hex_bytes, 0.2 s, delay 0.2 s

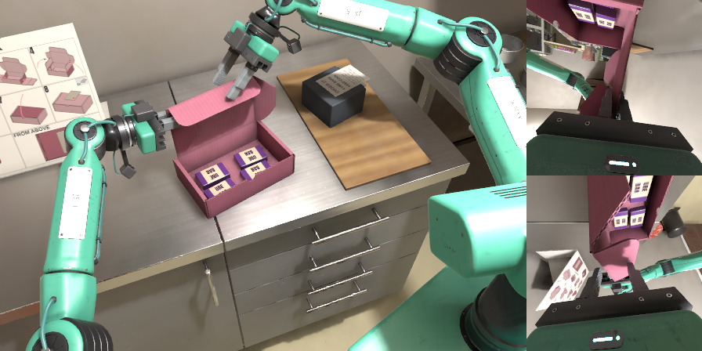R -102 574 728, -59 71 -40, 56 0 -83, 48. L -182 613 687, 83 18 52, -53 0 85, 9. Base. Camera 786, -3 76 64, 100 4 0

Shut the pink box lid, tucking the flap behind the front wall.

80E81B81C7FF806807B297FC7F880180B7FE82DFFF800800800
